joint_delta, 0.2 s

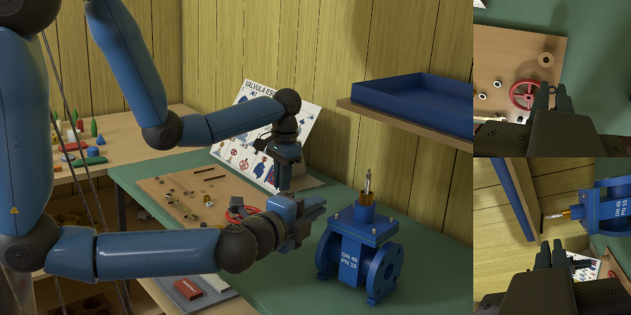R joints -7 -10 101 89 -40 2, 521 -16 1041, 68 73 0, 0 0 -100, 7. L joints 22 14 90 0 -103 9, 487 381 906, 0 0 -100, 51 -86 0, 14. Torso joints 771. Base. Camera 373 -939 1497, 0 93 -37, 100 1 2

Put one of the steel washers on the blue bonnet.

R500500500500500500502 L421514521505462572498 B500500500
